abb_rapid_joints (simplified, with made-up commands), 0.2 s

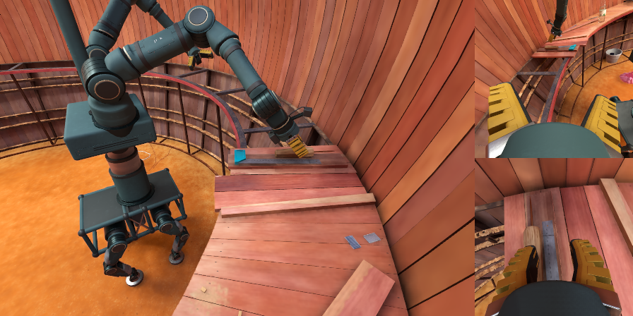R joints 1 61 -72 92 110 40 90, 561 -612 89, 56 -31 -77, -49 -87 -1, 49. L joints 10 31 -2 109 59 66 17, 528 102 238, 6 -94 -32, -91 9 -41, 87. Torso joints 152. Camera 58 -1041 479, 42 70 -57, 86 -51 0
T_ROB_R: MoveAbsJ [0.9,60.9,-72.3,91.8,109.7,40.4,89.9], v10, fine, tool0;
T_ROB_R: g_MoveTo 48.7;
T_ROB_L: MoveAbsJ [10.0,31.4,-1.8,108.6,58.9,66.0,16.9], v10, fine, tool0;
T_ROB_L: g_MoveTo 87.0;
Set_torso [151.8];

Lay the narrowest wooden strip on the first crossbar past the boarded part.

T_ROB_R: MoveAbsJ [6.4,59.6,-72.7,91.8,109.9,45.6,84.6], v300, fine, tool0;
T_ROB_R: g_MoveTo 47.3;
